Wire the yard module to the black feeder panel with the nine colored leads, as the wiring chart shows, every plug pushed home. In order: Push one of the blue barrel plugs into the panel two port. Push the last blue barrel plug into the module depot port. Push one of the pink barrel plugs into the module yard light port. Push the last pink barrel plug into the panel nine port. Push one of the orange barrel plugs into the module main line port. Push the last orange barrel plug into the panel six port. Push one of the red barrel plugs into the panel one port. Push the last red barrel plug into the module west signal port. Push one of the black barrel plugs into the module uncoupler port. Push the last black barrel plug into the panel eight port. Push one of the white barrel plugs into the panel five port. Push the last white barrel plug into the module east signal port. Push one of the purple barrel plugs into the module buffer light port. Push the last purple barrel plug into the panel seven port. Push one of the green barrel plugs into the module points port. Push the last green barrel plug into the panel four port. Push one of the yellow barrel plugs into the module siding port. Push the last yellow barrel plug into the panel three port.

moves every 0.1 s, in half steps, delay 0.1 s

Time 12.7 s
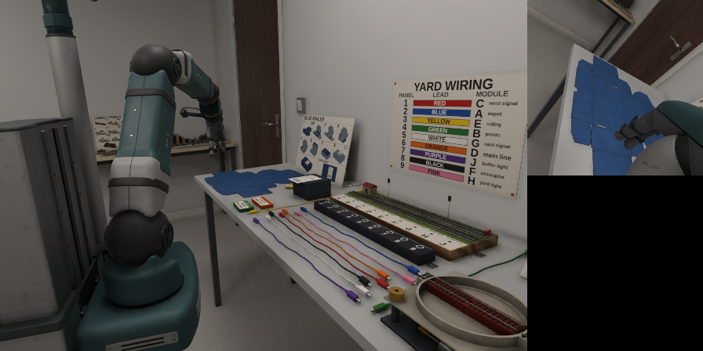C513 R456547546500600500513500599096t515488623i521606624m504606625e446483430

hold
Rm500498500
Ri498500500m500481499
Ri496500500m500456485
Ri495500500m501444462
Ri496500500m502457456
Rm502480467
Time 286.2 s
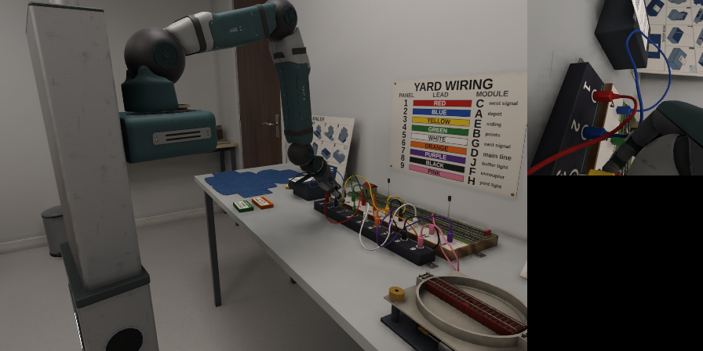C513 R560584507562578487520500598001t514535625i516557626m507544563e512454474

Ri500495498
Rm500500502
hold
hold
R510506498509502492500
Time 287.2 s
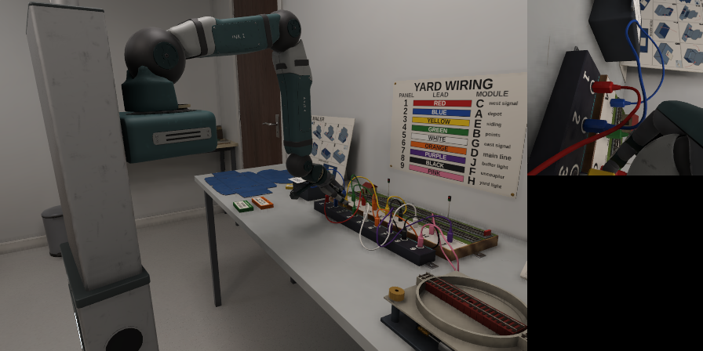C513 R563586507569572492522490597001t515535624i516558626m507544567e514461474

R499508502502500501500t500505499m500500501
R499506502500502503500
R497504500501502506500
R494502501502502507500
Rt502506499i501493498
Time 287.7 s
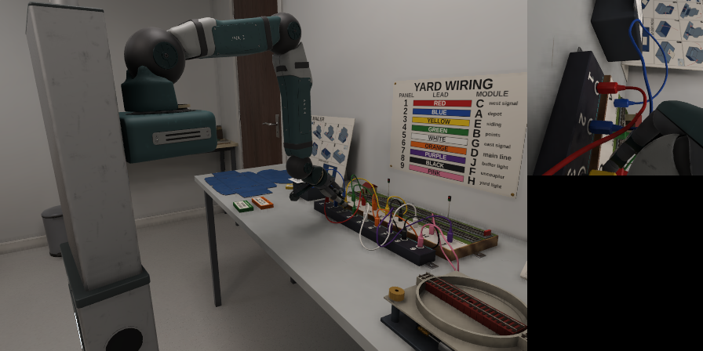C513 R563588507567574492523489597001t514535624i516558626m507544568e514462474

Rt502507498i501492497m500500499
Ri501491497m500500498
Rt502508497m500500497
Rt503510497i502490497m500500497
Rt503512496i502488496
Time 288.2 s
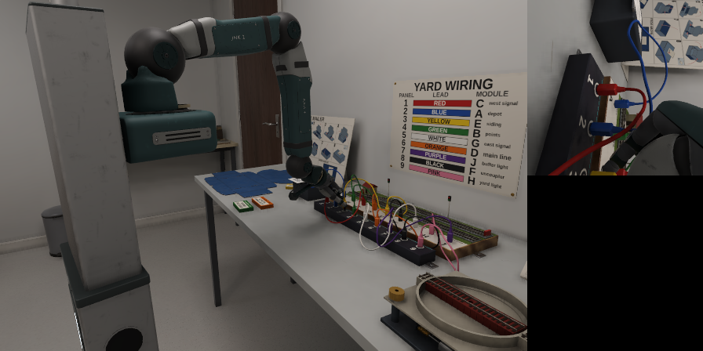C513 R562588507566575492524489596001t513536624i516558626m507545566e514462475

R498504499503502500500t503514496i502485495m500500498
R498506499506502499500t503515495i502485494
R500508497506504499500
R500510497
R498508499502502501500
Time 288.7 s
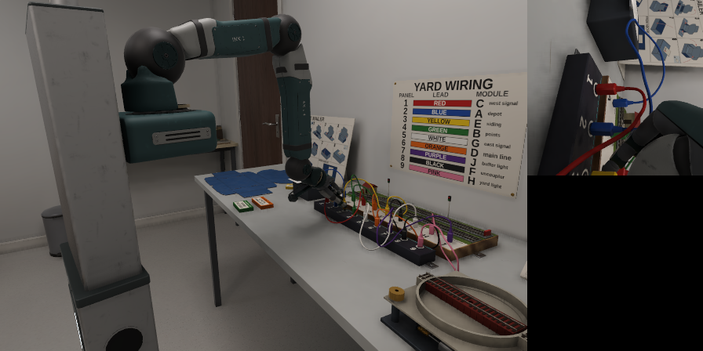C513 R562588507566575493525486596000t513536624i516557626m507545563e514463475

hold
hold
R500506500500500500500
hold
Rt505516494i503482493
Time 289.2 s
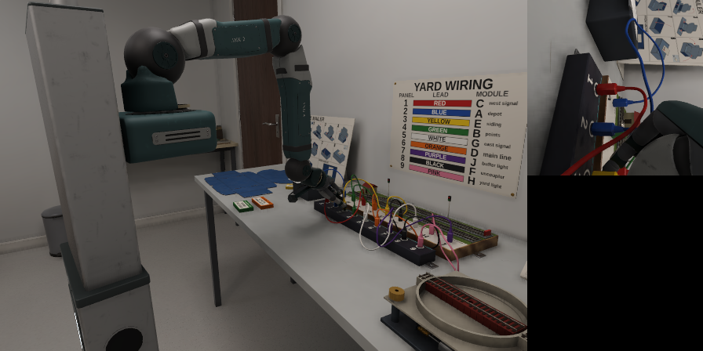C513 R562589507566575494526485595000t513537624i516558626m507545563e514464475

R501506498503502500500t506519493i504479492
R501506498508504499500t506520492i504479491
R501506498i504478491
hold
hold
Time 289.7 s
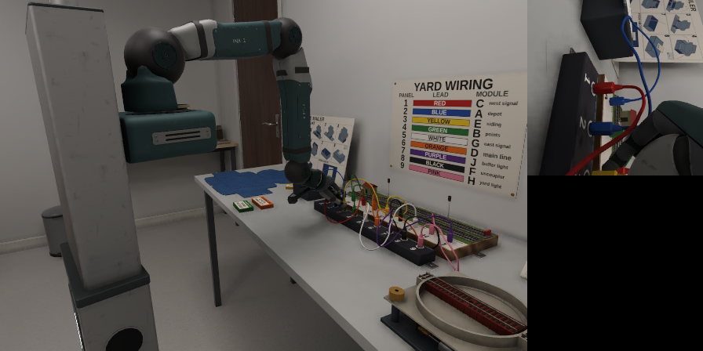C513 R562589507567574496528481594000t513537623i516558626m507544563e515465475

hold
R498508499506502499500
R498510496513504497500
R500514497510504498500
R500516497506502499500
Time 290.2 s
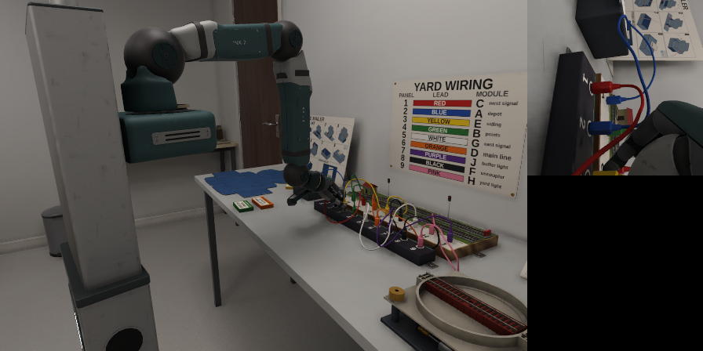C513 R562589506568574498529475592000t512538623i516558626m507544563e515467475

R500516497506502499500t508519493i504478491
R498518499507502501500
R498516499504502501500
hold
hold
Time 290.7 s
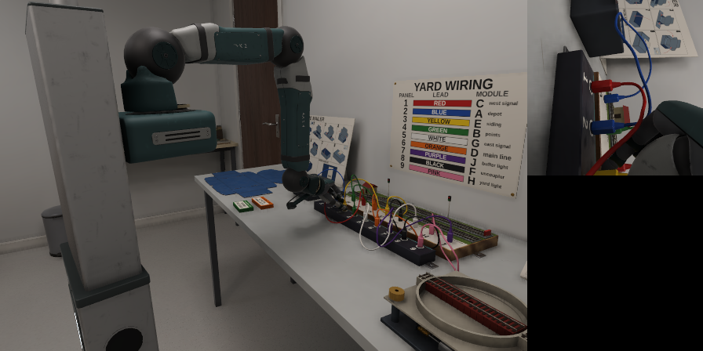C513 R562590506569573501530470591000t512539623i517559626m507544563e516470475

R498504499t507513495i502483493
R498498499t502504499i500494498
R494494501t500499500i500501500
R486486499500498500500t499497500i499503500
R467462499500496500500t500495500i500504500
R447438498500494500500t501487501i499511499m500499505
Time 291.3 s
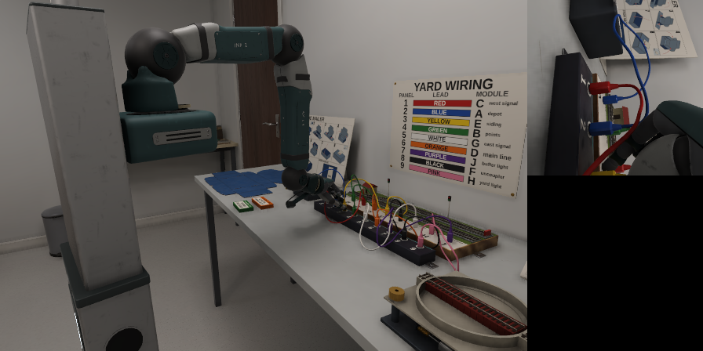C513 R562590506568573501530471591001t512537624i517560626m507544563e515468475

R434418495502492501500t502489501m500500506
R426410489503494505500i498506499m499500506
R430414466507504516500i499500499m499500506
R440428441514518530500t501499500i499498500m500499505
R461450422519532536500m500500502
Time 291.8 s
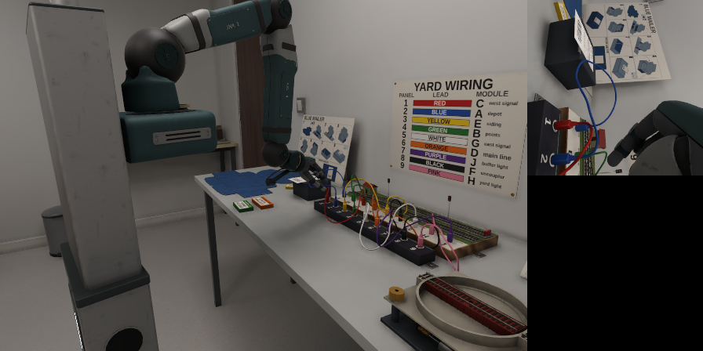C513 R544569503564576505529470591017t514525624i515571625m506544570e508447475

R478474413521540540500m500500502
R491488410524546540500
R498496408524548537500
R500502408522550536500
R503506407522552533500
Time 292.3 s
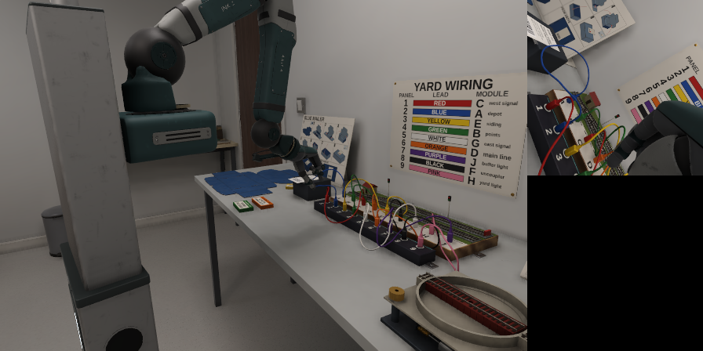C513 R537562484539592504564469571017t515525624i515570626m506543574e509433462

R507510405522554530500
R509516404521554528500
R511520404521556525500
R511522404521556522500
R512522406521556522500
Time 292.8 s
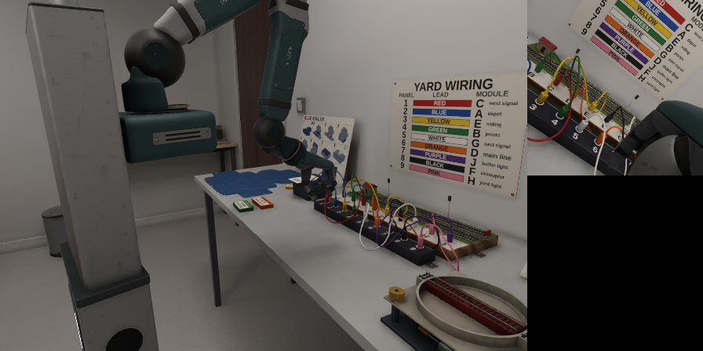C513 R537565461516598512595482527017t515525624i515570626m506543574e515432446

R509522412520552519500
R508518427516544513500
R507514444511532509500
R504508467506518505500
R501502486
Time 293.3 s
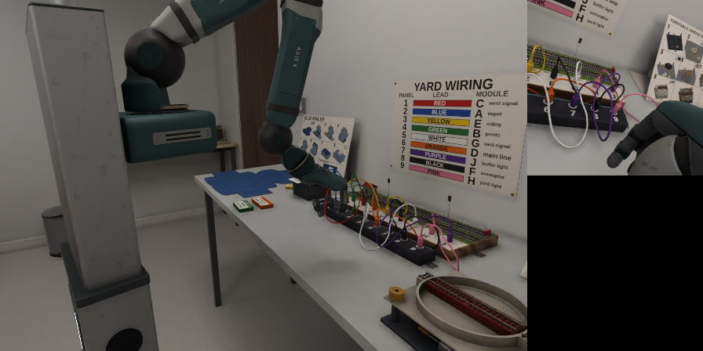C513 R539571440507597525598498478017t515525624i515570626m506543574e520434431

hold
hold
hold
hold
hold
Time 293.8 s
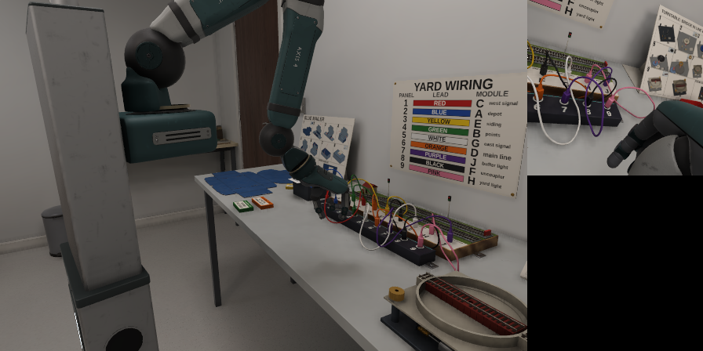C513 R539571438507596525597499475017t515525624i515570626m506543574e520434430

hold
hold
hold
hold
hold
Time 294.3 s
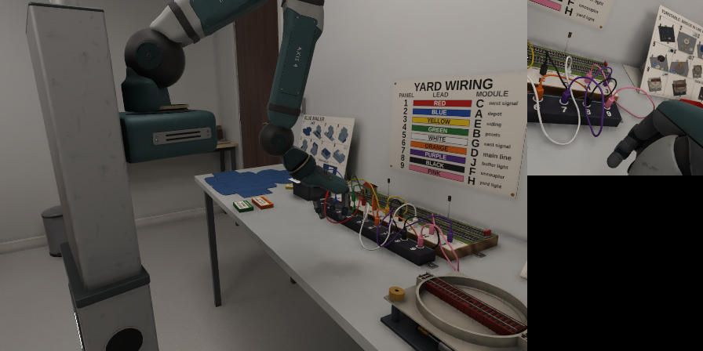C513 R539571438507596525597499475017t515525624i515570626m506543574e520434430

done
